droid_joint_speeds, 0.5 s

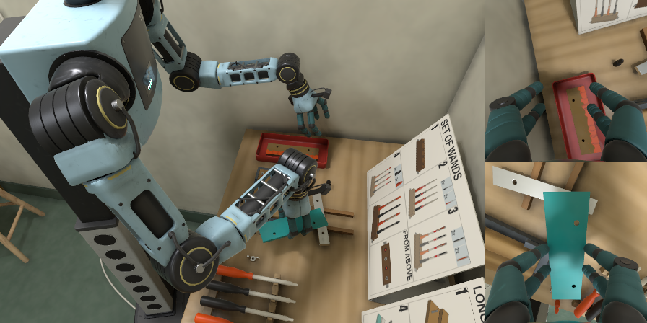R joints 16 24 -44 95 28 -91 122, 399 -134 83, 0 0 -100, 17 -99 0, 49, tips 18 -32 131, 19 33 131, -19 33 131, -19 -32 131. L joints 12 13 -15 90 17 -72 70, 544 189 131, 43 -14 -89, -53 -84 -12, 66, tips 19 41 131, 19 -41 131, -19 -41 131, -19 41 131. Torso joints 851. Base. Camera 276 -602 837, 1 69 -73, 99 -10 -7

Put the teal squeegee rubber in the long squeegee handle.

[0.36, -0.37, -0.59, -0.29, 0.08, 0.05, -1.01, 0.69, 0.000, 0.000, 0.000, 0.000, 0.000, 0.000, 0.000, 0.000, 0.000, 0.000, 0.000, 0.000, 0.00, 0.00, 0.00, 0.00, 0.00, 0.00, 0.00, 0.41, 0.000, 0.000, 0.000, 0.000, 0.000, 0.000, 0.000, 0.000, 0.000, 0.000, 0.000, 0.000, 0.000, 0.000, 0.000, 0.000]
